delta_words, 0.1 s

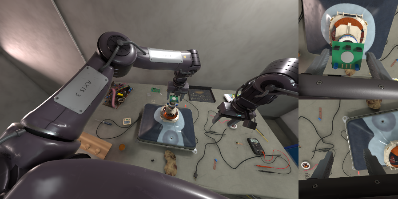R 352 444 224, 0 100 0, -97 0 25, 58. L 159 486 412, 0 100 1, 99 0 -14, 72. Base. Head 15 50. Camera 914, 0 77 64, 100 0 0

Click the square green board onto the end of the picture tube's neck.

R left 1 L up 7 away 1
